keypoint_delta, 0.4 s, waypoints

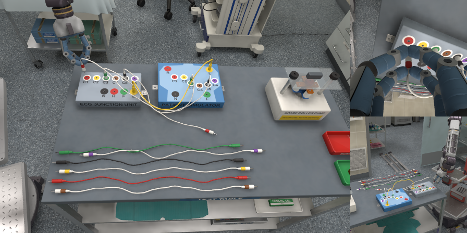R -291 649 652, 17 93 -33, 89 0 46, 0, tips 18 -6 146, 18 5 146, -18 8 147, -18 -9 147. Base. Camera 767, 6 84 55, 100 -8 0

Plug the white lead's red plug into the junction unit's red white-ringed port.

R502509502499500500499500500t500509496i500487494m500486494r500515493
